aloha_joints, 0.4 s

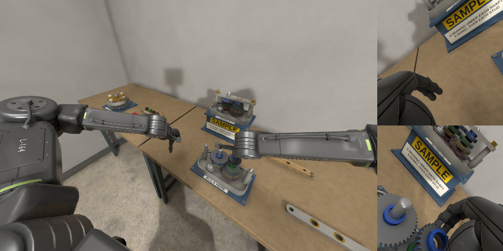R joints 110 19 -117 110 61 -70 105, 512 -17 145, 0 0 -100, 100 -9 0, 42, tips 13 11 105, 20 65 105, 5 65 105, -9 35 47, -18 35 43. L joints 114 65 -127 124 52 -58 78, 496 262 131, 0 0 -100, -100 -9 0, 75, tips 13 4 104, 20 -83 105, 5 -83 105, -8 -34 55, -17 -33 50. Torso joints 773. Base. Camera 134 35 575, 72 30 -62, 39 -92 0
[1.986, 1.132, -2.211, 2.163, 0.904, -1.020, 1.357, 0.93, 0.013, 0.004, 0.104, 0.020, -0.083, 0.105, 0.005, -0.083, 0.105, -0.008, -0.034, 0.055, -0.017, -0.033, 0.050, 1.917, 0.327, -2.049, 1.925, 1.073, -1.216, 1.841, 0.52, 0.013, 0.011, 0.105, 0.020, 0.065, 0.105, 0.005, 0.065, 0.105, -0.009, 0.035, 0.047, -0.018, 0.035, 0.043, 0.773, 0.000, 0.000, 0.000]

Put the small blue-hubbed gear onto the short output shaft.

[1.986, 1.132, -2.211, 2.164, 0.903, -1.020, 1.357, 0.92, 0.012, 0.004, 0.105, 0.020, -0.083, 0.105, 0.005, -0.083, 0.105, -0.008, -0.034, 0.055, -0.017, -0.033, 0.050, 1.906, 0.325, -2.053, 1.923, 1.061, -1.215, 1.849, 0.34, 0.014, 0.033, 0.100, 0.019, 0.054, 0.103, 0.005, 0.054, 0.102, -0.008, 0.035, 0.048, -0.018, 0.035, 0.043, 0.773, 0.000, 0.000, 0.000]
